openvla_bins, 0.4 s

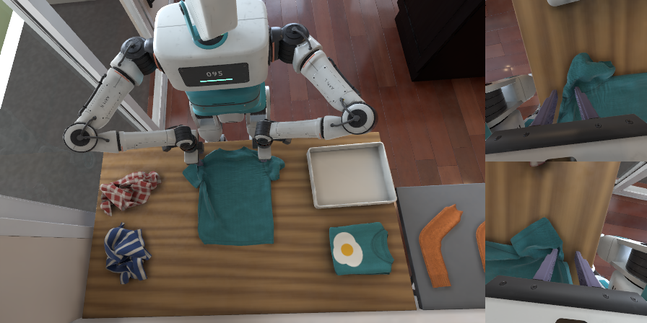R -188 -16 1157, 7 28 96, -6 -96 28, 44. L 92 -33 1142, 7 27 96, 2 96 -27, 44. Base. Camera 1899, -7 -30 -95

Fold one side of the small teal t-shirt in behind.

127 121 130 128 128 127 113 128 120 130 127 128 129 113 128 128 128
